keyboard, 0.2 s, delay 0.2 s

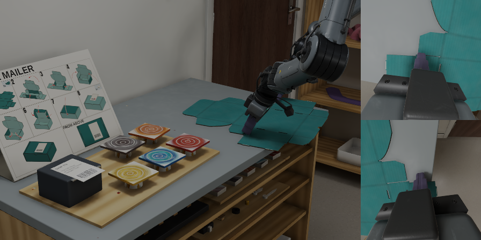R 378 691 2041, -42 90 9, 41 9 91, 0. L 223 688 1692, -32 91 28, 48 -10 87, 0. Base. Camera 1548, 0 36 93, 100 -1 0

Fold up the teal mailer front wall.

R> d16 s8 e3 L> w1 e3
